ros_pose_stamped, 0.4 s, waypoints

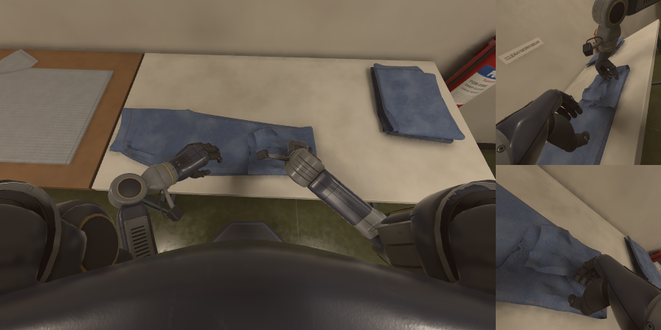R 371 -144 861, 0 0 -100, 97 -26 0, 27, tips 15 26 124, 21 68 126, 4 68 126, -12 68 122, -28 70 110. L 323 110 932, 29 -30 -91, -64 65 -42, 36, tips 15 -21 124, 21 -72 125, 4 -72 125, -12 -72 122, -27 -74 109. Base. Head 0 66. Camera 91 -1 1459, 41 0 -91, 0 -100 0
right_pose: {position: {x: 0.3710, y: -0.1438, z: 0.8609}, orientation: {x: 0.794, y: 0.608, z: -0.001, w: 0.001}}
right_gripper: {position: 0.0272}
right_thumb: {thumb_x: 0.0146, thumb_y: 0.0256, thumb_z: 0.1244}
right_index: {index_x: 0.0207, index_y: 0.0678, index_z: 0.1257}
right_middle: {middle_x: 0.0042, middle_y: 0.0678, middle_z: 0.1256}
right_ring: {ring_x: -0.0123, ring_y: 0.0684, ring_z: 0.1217}
right_little: {little_x: -0.0277, little_y: 0.0705, little_z: 0.1097}
left_pose: {position: {x: 0.3226, y: 0.1096, z: 0.9322}, orientation: {x: -0.370, y: 0.904, z: -0.197, w: 0.082}}
left_gripper: {position: 0.0356}
left_thumb: {thumb_x: 0.0153, thumb_y: -0.0214, thumb_z: 0.1245}
left_index: {index_x: 0.0210, index_y: -0.0721, index_z: 0.1254}
left_middle: {middle_x: 0.0042, middle_y: -0.0720, middle_z: 0.1251}
left_ring: {ring_x: -0.0122, ring_y: -0.0724, ring_z: 0.1221}
left_little: {little_x: -0.0275, little_y: -0.0743, little_z: 0.1093}
base: {forward: 0.0000, left: 0.0000, turn_left: 0.000}
head: {pan: 0.000, tilt: 1.152}

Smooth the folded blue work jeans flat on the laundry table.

right_pose: {position: {x: 0.3830, y: -0.1463, z: 0.8592}, orientation: {x: 0.794, y: 0.608, z: 0.000, w: 0.002}}
right_gripper: {position: 0.0276}
right_thumb: {thumb_x: 0.0145, thumb_y: 0.0253, thumb_z: 0.1245}
right_index: {index_x: 0.0207, index_y: 0.0678, index_z: 0.1258}
right_middle: {middle_x: 0.0043, middle_y: 0.0677, middle_z: 0.1257}
right_ring: {ring_x: -0.0123, ring_y: 0.0676, ring_z: 0.1216}
right_little: {little_x: -0.0277, little_y: 0.0707, little_z: 0.1097}
left_pose: {position: {x: 0.3227, y: 0.1095, z: 0.9322}, orientation: {x: -0.370, y: 0.904, z: -0.197, w: 0.082}}
left_gripper: {position: 0.0354}
left_thumb: {thumb_x: 0.0154, thumb_y: -0.0208, thumb_z: 0.1249}
left_index: {index_x: 0.0210, index_y: -0.0728, index_z: 0.1257}
left_middle: {middle_x: 0.0042, middle_y: -0.0720, middle_z: 0.1252}
left_ring: {ring_x: -0.0122, ring_y: -0.0727, ring_z: 0.1227}
left_little: {little_x: -0.0275, little_y: -0.0744, little_z: 0.1094}
base: {forward: -0.0001, left: 0.0000, turn_left: 0.000}
